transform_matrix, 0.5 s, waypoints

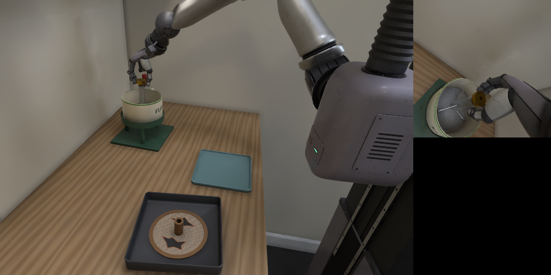R 585 -306 1063, -2 0 -100, 94 -35 -2, 33, tips 13 16 104, 20 62 105, 5 62 105, -8 35 50. Base. Camera 329 475 1359, 4 -85 -52, -99 -9 7
matrix: 0.348 0.937 -0.020 0.585 0.937 -0.348 -0.001 -0.306 -0.008 -0.019 -1.000 1.063; gripper: 0.033; thumb: 0.013 0.016 0.104; index: 0.020 0.062 0.105; middle: 0.005 0.062 0.105; ring: -0.008 0.035 0.050
base: 0.000 0.000 0.000

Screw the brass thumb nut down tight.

matrix: -0.742 0.670 -0.003 0.586 0.670 0.742 -0.003 -0.308 0.000 -0.004 -1.000 1.065; thumb: 0.013 0.016 0.105; ring: -0.008 0.034 0.055
